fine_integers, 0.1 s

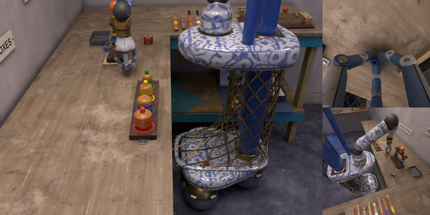R 458 157 873, 0 0 -100, 15 -99 0, 12, tips 0 -15 145, 10 5 144, -13 8 145. Base. Camera 252 1452 1517, 4 -83 -55, -100 -3 -2
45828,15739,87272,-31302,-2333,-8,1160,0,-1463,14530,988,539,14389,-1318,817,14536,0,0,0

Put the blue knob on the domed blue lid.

46133,15943,88692,-31383,-2611,-310,0,0,-892,14286,638,319,14212,-761,268,14204,1,-5,0
